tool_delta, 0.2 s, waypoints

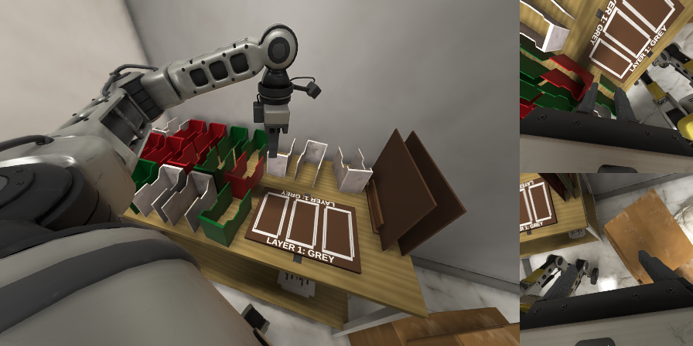R 425 233 -128, 11 92 37, 96 0 -29, 110. L 31 253 363, 0 100 0, 3 0 -100, 30. Base. Head 38 43. Camera 521, 0 68 73, 100 0 0

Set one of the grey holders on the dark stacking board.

L480498506500500489500 B500500500
